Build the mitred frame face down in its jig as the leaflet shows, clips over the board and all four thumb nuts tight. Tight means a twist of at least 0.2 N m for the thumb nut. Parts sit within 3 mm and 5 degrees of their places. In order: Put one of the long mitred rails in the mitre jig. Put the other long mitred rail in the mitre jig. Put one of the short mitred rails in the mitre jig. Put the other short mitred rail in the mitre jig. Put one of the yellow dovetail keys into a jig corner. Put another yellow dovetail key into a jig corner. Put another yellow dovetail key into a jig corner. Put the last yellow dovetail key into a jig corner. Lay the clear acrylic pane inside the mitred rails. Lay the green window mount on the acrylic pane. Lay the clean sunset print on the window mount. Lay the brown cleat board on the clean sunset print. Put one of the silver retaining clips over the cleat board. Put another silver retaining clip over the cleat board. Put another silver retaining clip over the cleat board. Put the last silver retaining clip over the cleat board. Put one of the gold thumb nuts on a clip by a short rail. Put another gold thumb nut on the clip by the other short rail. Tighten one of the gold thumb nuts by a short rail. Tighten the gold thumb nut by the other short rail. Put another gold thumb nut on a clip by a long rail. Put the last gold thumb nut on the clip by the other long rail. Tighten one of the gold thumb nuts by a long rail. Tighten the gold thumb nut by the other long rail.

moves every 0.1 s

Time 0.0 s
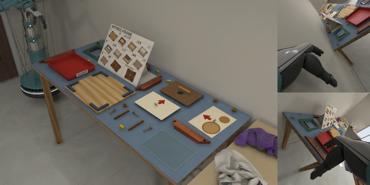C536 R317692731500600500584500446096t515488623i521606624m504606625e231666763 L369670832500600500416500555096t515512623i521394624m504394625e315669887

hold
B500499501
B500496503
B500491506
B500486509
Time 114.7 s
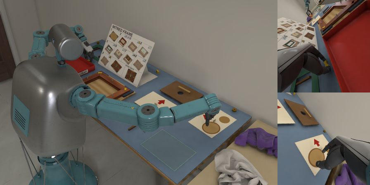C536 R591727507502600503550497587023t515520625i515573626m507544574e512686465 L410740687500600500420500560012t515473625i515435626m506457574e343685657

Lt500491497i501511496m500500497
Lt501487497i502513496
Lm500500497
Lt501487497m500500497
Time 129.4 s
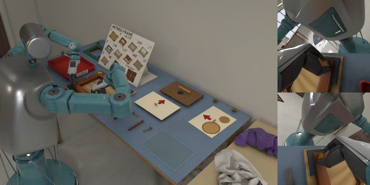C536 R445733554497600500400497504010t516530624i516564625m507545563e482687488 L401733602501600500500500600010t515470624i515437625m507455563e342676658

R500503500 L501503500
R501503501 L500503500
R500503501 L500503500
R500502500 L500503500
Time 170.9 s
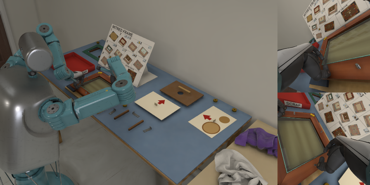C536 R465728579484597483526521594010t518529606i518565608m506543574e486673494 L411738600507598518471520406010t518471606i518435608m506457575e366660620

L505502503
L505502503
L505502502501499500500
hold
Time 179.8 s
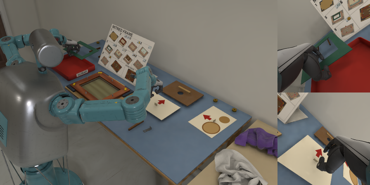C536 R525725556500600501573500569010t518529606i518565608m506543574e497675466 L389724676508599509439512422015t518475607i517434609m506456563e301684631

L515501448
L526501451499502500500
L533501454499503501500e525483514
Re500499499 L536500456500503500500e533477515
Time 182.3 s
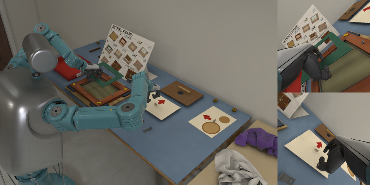C536 R520725542500600500573500569010t518529606i518565608m506543574e492675452 L436725595509599510430514430015t517475607i517434609m506455562e361661619

B463481500
B475487500
B489495500
hold
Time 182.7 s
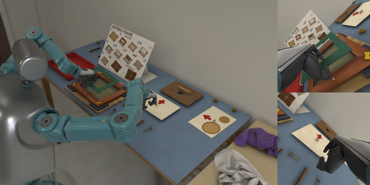C536 R515725529500600501573500569010t518529606i518565608m506543574e488676440 L431724582509599510430514430015t517475607i517434609m506455562e356661607

L500501502500500500500
hold
hold
hold
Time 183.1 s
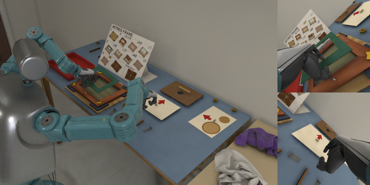C536 R515725530500600501573500569010t518529606i518565608m506543574e488676440 L431724583509599510430514430015t517475607i517434609m506455562e356661607

hold
L501515500
L502528500
L501523500
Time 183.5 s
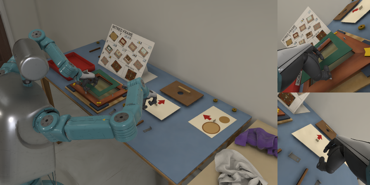C536 R515725530500600500573500569010t518529606i518565608m506543574e488676440 L432732583509599510430514430015t517475607i517434609m506455562e358664608

L501508500
L500500500
L500500500
hold
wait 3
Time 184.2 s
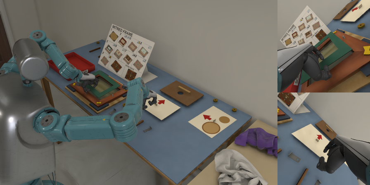C536 R515725530500600500573500569010t518529606i518565608m506543574e488676440 L432732583509599510430514430015t517475607i517434609m506455562e359666608

hold
L501500501
hold
hold
hold
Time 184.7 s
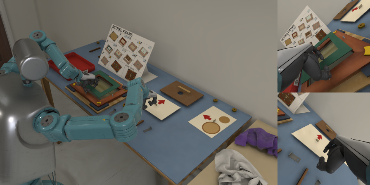C536 R515725530500600500573500569010t518529606i518565608m506543574e488676440 L432733583509599510430514430015t517475607i517434609m506455562e359666608

L500502500496499503500
L499504500491498506500
L499506500489497507500
L500506499490497507500e499500501
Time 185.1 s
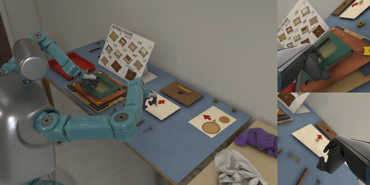C536 R515725530500600500573500569010t518529606i518565608m506543574e488676440 L432734583501600499432500427015t517475607i517435609m506455562e358667609

L500507499494498504500
L500507500
L500507499
L501507499
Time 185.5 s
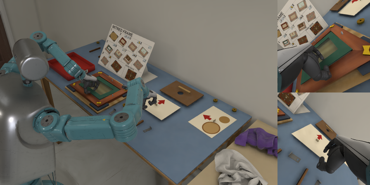C536 R515725530500600501573500569010t518529606i518565608m506543574e488676440 L432737582499600495433496426015t517475607i517435608m506455562e359668609

L500504500
L499501503
L500500503
L503500502
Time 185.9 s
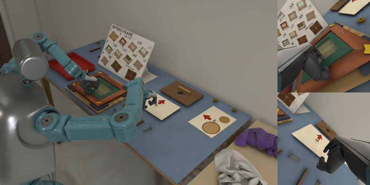C536 R515725530500600501573500569010t518529606i518565608m506543574e488676440 L432738583499600495433496426015t517475607i517435608m506455562e359669609

hold
hold
L501500500500500500500
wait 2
Lt500499499i501504498
Lt500499500i500500501
Lt500501500i500499500
L500499500t500502500i500498500
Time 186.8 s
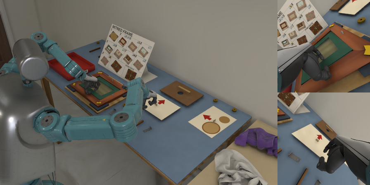C536 R515725530500600501573500569010t518529606i518565608m506543574e488676440 L432738583499600495433496426016t517476607i517434609m506455562e359669609

Lt500503500i500497500
L500500500t499505500i499493500m500501502
Lt498507500i498490499m500502507
Lt499504499i499492499m500502507
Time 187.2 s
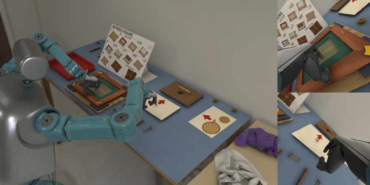C536 R515725530500600501573500569010t518529606i518565608m506543574e488676440 L432738583499600495433496426026t516482607i516426608m506456567e359669609

Lm500501507
Li500499500m500500505
Lm500500504
hold
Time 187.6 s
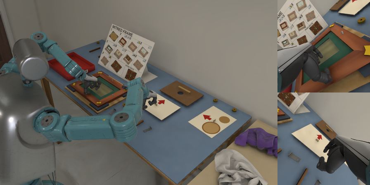C536 R515725530500600501573500569010t518529606i518565608m506543574e488676440 L432738583499600495433496426027t516483606i516423608m506457573e359669609

L500499500
hold
L500495500
L500489500
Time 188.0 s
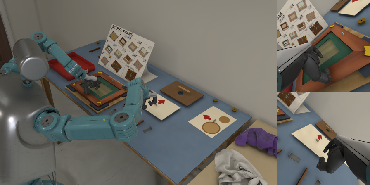C536 R515725530500600500573500569010t518529606i518565608m506543574e488676440 L432737583499600495433496426027t516483606i516423608m506457574e359668609

L500480500
L500471500
L500473500e494485497
L500485500e496489497
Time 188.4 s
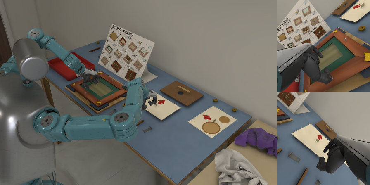C536 R515725530500600501573500569010t518529606i518565608m506543574e488676440 L432727583499600495433496426027t516483606i516423608m506457574e357663608

hold
hold
hold
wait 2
Rt500497504i499504506m500500504
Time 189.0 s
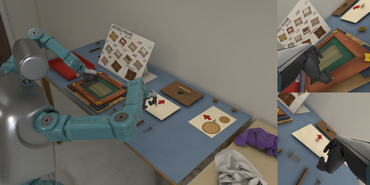C536 R515725530500600500573500569010t518529606i518565608m506543574e488675440 L432726583499600495433496426027t516483606i516423608m506457574e357662608

Rt500489513i499516515m499503520
Rt500474518i501531517m498523542
Rt499466513i503533510m500555545
Rt500473505i507523501m501553529
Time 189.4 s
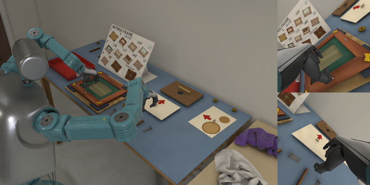C536 R515725530500600500573500569060t518505625i518595626m504564617e488675440 L432726583499600495433496426027t516483606i516423608m506457574e357662608

Rt498483499m502536509
Rt498493498i504504499m501518500
hold
hold
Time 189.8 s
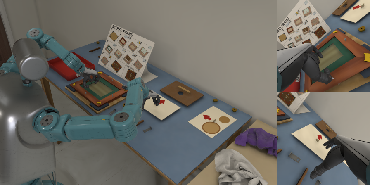C536 R515725530500600501573500569096t516489623i524606624m506604626e488675440 L432726583499600495433496426027t516483606i516423608m506457574e357662608

R507500516t499503501i500494501m500498500
R514500532t500509501i500488501m500491500
R520501544t500515501i500485501m500489500
R522501547t500513500i500488500m500489500
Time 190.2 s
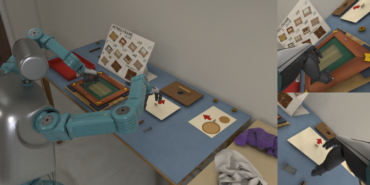C536 R520725541499600500573500569084t515497625i524594625m506598626e489675452 L432726583499600495433496426027t516483606i516423608m506457574e357662608

R519500542t500510500i500488500m500489500
R515500534t500511500i500489500m500488500
R509499519t500514500i500488500m500488500
R503500507500501499500t500512500i500488500m500488500
